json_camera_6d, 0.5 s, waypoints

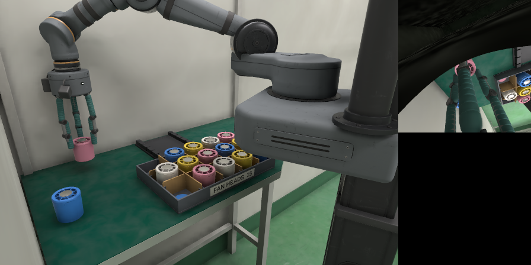R -343 21 773, 2 93 36, 53 -32 79, 56. Base. Camera 389, -1 -93 -36
{"arm": {"position": [-0.343, 0.021, 0.773], "rotation": [-0.848, -0.175, 0.500, 0.529, -0.315, 0.788], "gripper": 0.056}, "base": [0.000, 0.000, 0.000]}

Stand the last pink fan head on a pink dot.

{"arm": {"position": [-0.261, -0.010, 0.736], "rotation": [-0.848, -0.174, 0.500, 0.529, -0.315, 0.788], "gripper": 0.050}, "base": [0.000, 0.000, 0.000]}
